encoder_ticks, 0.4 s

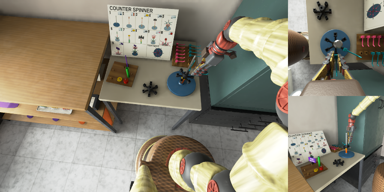R joints 2 -9 36 94 11 59 -106, 513 28 141, 1 16 -99, 99 14 3, 12. Torso joints 5. Base. Camera 34 206 734, 41 10 -91, 24 -97 0
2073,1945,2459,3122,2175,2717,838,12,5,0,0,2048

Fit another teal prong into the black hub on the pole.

2074,1947,2476,3134,2182,2683,826,0,5,0,0,2048
